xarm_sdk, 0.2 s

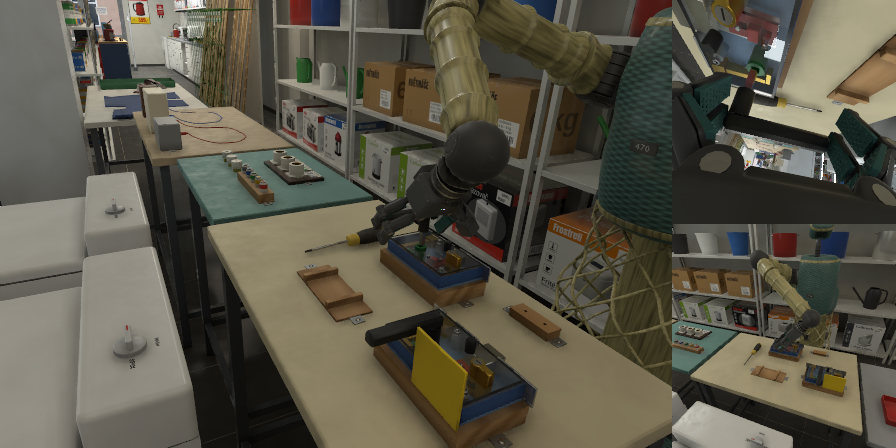R 781 -16 118, 0 -65 -76, 100 1 -1, 109. Camera 1216 625 452, -38 -83 -40, -91 41 2
arm.set_servo_cartesian([781.2, -16.0, 118.0, -179.6, 40.6, 91.0])
arm.set_gripper_position(829)

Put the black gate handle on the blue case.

arm.set_servo_cartesian([781.4, -16.3, 115.7, -179.6, 40.6, 91.0])
arm.set_gripper_position(754)
